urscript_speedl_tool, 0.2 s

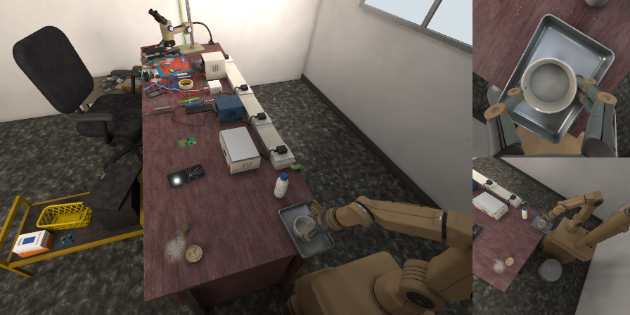R 240 684 318, -32 91 25, 61 0 79, 67, tips 0 -44 122, 10 38 123, -10 36 123. Camera 715, 1 74 67, 100 -1 0

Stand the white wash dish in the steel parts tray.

speedl(in_tool([-0.001, 0.001, 0.003, 0.00, 0.00, 0.00]), a=5)
rq_move(130)
set_thumb([0.000, -0.032, 0.002])
set_index([0.000, 0.026, 0.002])
set_middle([0.000, 0.025, 0.002])
